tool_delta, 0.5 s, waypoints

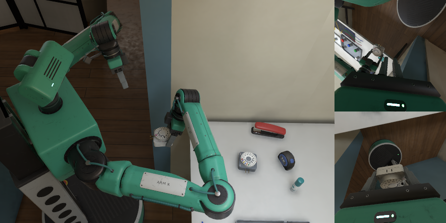R 0 1059 630, -33 92 -20, 1 -21 -98, 74. L -169 892 764, 28 89 -37, -21 43 88, 14. Camera 1214, 0 82 58, 100 1 0

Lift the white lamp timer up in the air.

R432468486509498542490 L495479532494493531500
